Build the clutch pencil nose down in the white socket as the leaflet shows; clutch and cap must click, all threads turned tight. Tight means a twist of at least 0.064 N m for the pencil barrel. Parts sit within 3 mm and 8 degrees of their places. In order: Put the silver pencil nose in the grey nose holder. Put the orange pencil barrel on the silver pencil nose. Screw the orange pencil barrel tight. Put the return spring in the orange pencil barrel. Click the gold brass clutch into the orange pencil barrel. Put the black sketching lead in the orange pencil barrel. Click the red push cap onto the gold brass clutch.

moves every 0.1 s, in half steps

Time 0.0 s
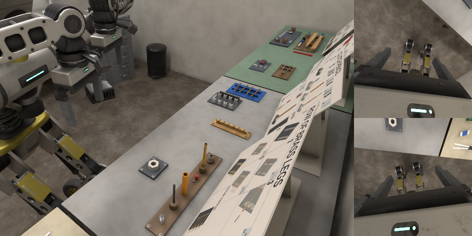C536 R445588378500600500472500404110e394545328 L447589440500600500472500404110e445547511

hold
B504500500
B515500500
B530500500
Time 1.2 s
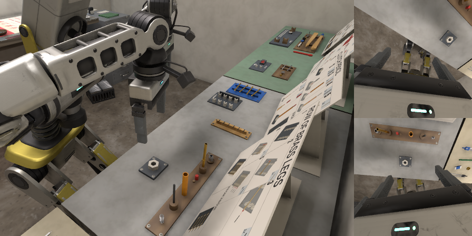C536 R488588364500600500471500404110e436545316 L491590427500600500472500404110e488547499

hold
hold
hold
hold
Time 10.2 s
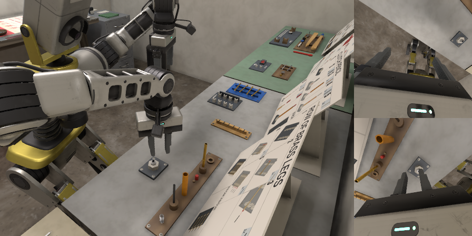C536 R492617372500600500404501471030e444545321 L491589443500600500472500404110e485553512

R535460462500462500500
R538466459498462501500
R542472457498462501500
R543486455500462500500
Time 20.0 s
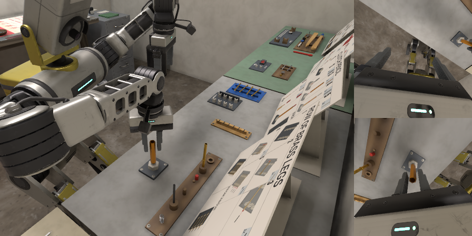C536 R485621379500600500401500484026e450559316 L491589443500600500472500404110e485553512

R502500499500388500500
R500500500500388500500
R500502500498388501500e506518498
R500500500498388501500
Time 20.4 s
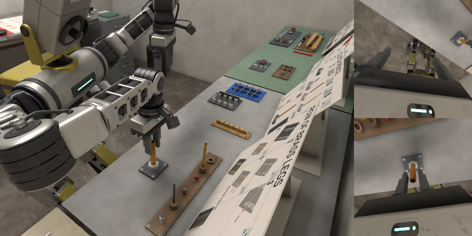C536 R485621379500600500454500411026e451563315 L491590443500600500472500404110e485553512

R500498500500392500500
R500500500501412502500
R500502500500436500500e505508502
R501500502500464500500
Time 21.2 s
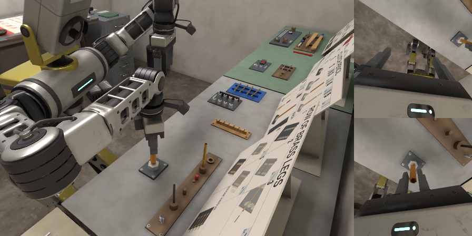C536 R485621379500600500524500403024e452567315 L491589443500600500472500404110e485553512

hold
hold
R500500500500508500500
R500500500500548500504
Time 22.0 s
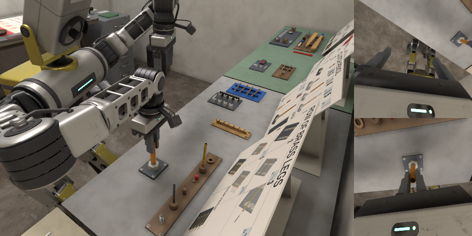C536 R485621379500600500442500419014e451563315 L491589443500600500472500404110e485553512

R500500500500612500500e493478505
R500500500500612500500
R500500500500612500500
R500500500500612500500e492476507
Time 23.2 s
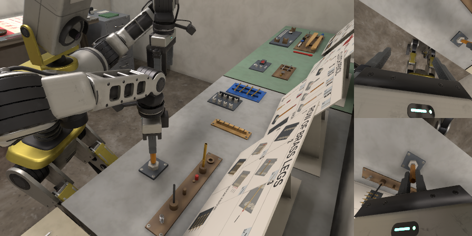C536 R485621379500600500499500600014e446547321 L491589443500600500472500404110e485553512

R500500500499612498500
R502500499500614500500e490466525
R502500499500614500500
R502500499500612500500
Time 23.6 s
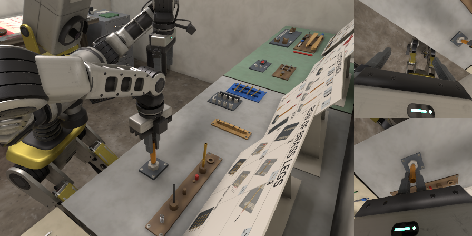C536 R485621379500600501574500567014e443540326 L491589443500600500472500404110e485553512

R500500500497610499500
R500500500497612499500
R500500500500608500500e484464540
R502500499500588500500
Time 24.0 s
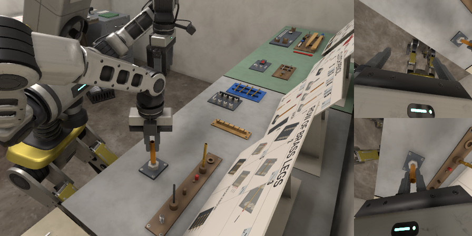C536 R485621379500600501600500502014e440533333 L491589443500600500472500404110e485553512

R500500500498564501500
R500500500500536500500
hold
hold
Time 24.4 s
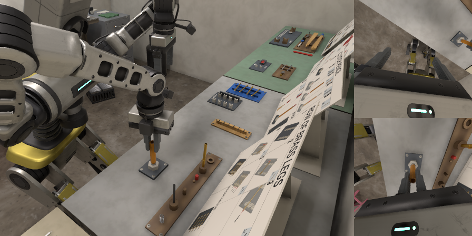C536 R485621379500600501596500472014e439530336 L491589443500600500472500404110e485553512

hold
hold
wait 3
R498500501498500501512
hold
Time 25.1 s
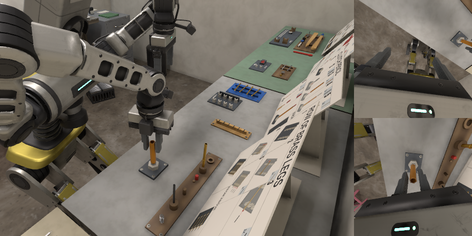C536 R485621379500600500596500472026e439530336 L491589443500600500472500404110e485553512

hold
hold
R500500500502474499500
R500500500502430499500
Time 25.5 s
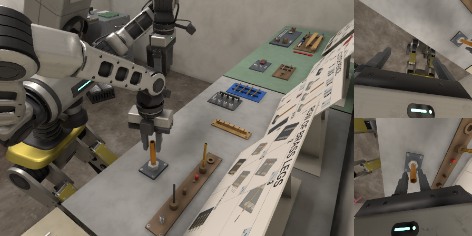C536 R485621379500600500599500486026e439531335 L491589443500600500472500404110e485553512

R500500500500400500500
R500500500500390500500
R500500500500388500500
R501500497500388500500
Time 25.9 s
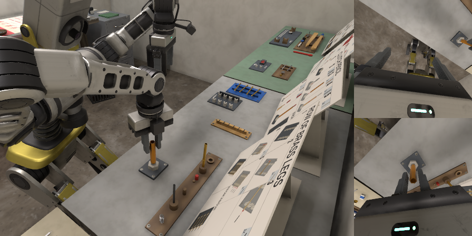C536 R485621379500600500578500563026e443538328 L491589443500600500472500404110e485553512

R500500500500388500500
R500500500500388500500
R500500500500388500500e510528481
R500500500500388500500
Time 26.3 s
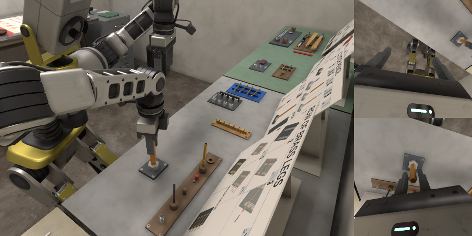C536 R485621379500600500505500600026e445545322 L491589443500600500472500404110e485553512

R500500500500388500500
R500502500500388500500e510526486
R500500500500388500500
R500500500500388500500
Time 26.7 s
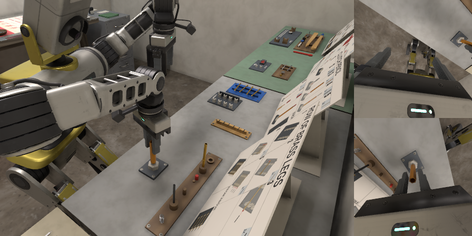C536 R485621379500600500429500571026e448551319 L491589443500600500472500404110e485553512

R500500500500388500500
R500500500500388500500e507524491
R500500500500388500500
R500500500500388500500e506520494
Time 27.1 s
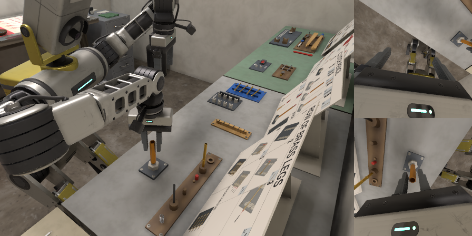C536 R485621379500600500400500495026e449557317 L491589443500600500472500404110e485553512

R500502500500388500500
R500500500500388500500
R500500500500388500500e508520497
R500500500498388501500
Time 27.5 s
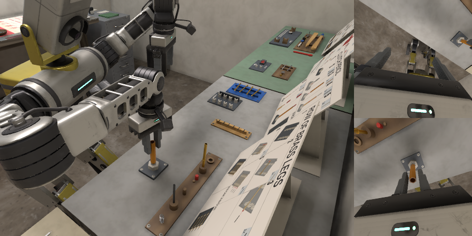C536 R485621379501600500437500422026e451562315 L491589443500600500472500404110e485553512

R499500503498388501500
R500502500500388500500e506518498
R500502500500400500500
R500500500500422500500
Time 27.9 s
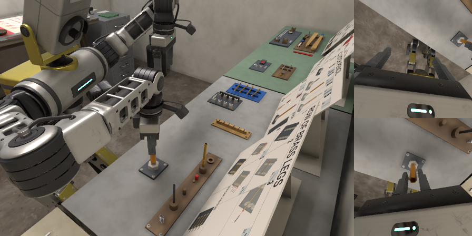C536 R485621379500600500509500400026e452566315 L491589443500600500472500404110e485553512

R500500500501450502500
R500500500500478500500
R500500500
hold
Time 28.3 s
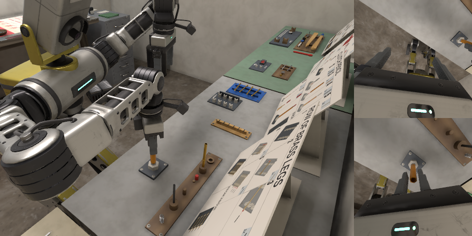C536 R485621379500600500524500403026e452567314 L491589443500600500472500404110e485553512

R500500500500502500482
hold
hold
R500500500
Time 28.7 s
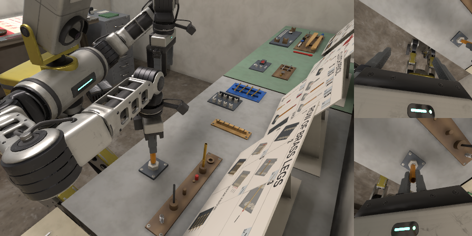C536 R485621379500600500524500403014e452567314 L491589443500600500472500404110e485553512

R500500500500524500500
R500500500500570500504e498486505
R500500500500602500500
R500500500500610500500
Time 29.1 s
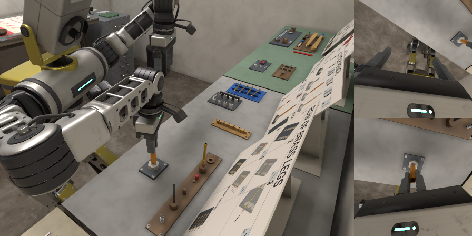C536 R485621379500600500470500405014e452565315 L491589443500600500472500404110e485553512

R500500500500612500500e493476505
R500500500500612500500
R500500500500612500500
R500500500500612500500e493478505
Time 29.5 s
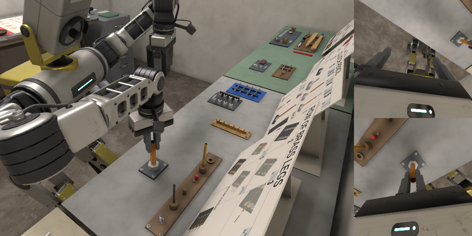C536 R485621379500600500409500458014e451561316 L491589443500600500472500404110e485553512

R500500500500612500500
R498500501500612500500e489472506
R498500501502612499500
R498500501502612499500
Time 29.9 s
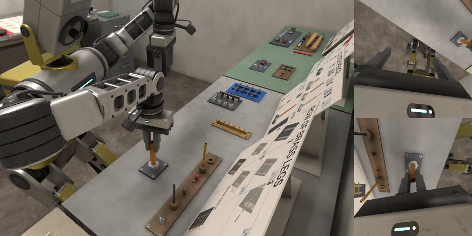C536 R485621379501600500408501540014e449555317 L491589443500600500472500404110e485553512

R500500500500612500500
R500500500501612502500e492472513
R500498500500612500500
R498498501500612500500
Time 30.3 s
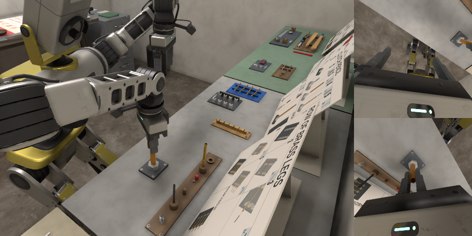C536 R485621379500600500458500591014e447550320 L491589443500600500472500404110e485553512

R498498501500612500500
R500500500500612500500e488468519
R500500500500612500500
R500500500500614500500
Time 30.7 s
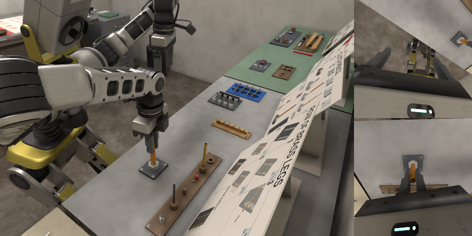C536 R485621379500600500549500587014e444543324 L491589443500600500472500404110e485553512

R500500500500614500500
R500498500500612500500e487464528
R498498501500612500500
R498498501500612500500
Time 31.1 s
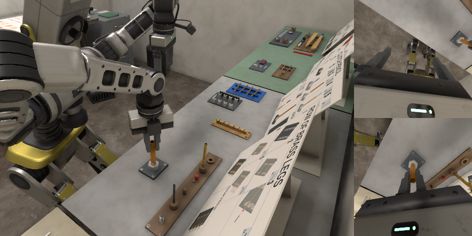C536 R485621379500600500595500532014e442536329 L491589443500600500472500404110e485553512

R500500500500598500500
R500500500501576502500
R500500500500550500500
R500500500500522500500
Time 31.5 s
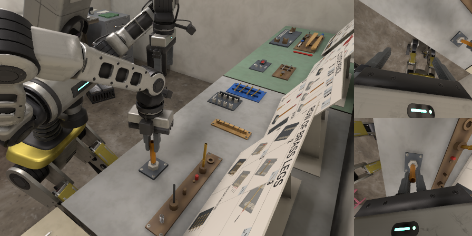C536 R485621379500600500596500472014e440531334 L491589443500600500472500404110e485553512

hold
hold
R500500500500500500512
hold
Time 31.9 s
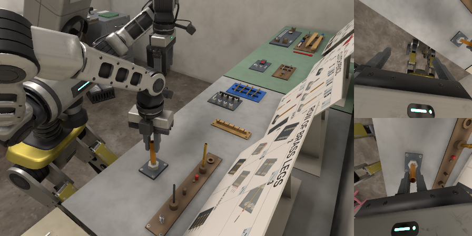C536 R485621379500600500596500472027e440531335 L491589443500600500472500404110e485553512

hold
hold
R500500500500492500500
R500500500500452500500
